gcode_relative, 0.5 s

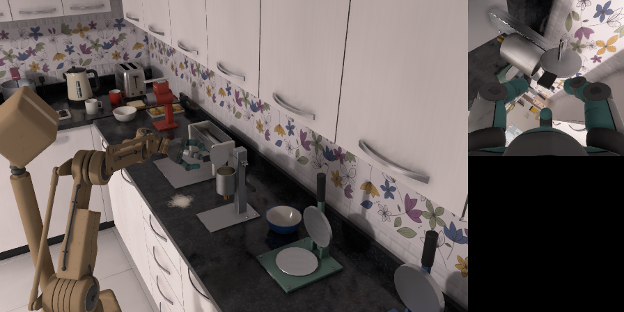R 602 394 276, 79 -54 -30, 25 -17 95, 60, tips 0 -41 120, 35 20 119, -35 20 120. Camera -10 -1034 1098, 42 78 -47, 88 -48 -1

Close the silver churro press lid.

G91 G1 X23.5 Y4.2 Z-13.5 A-0.7 B-0.3 C-0.6 S60.6
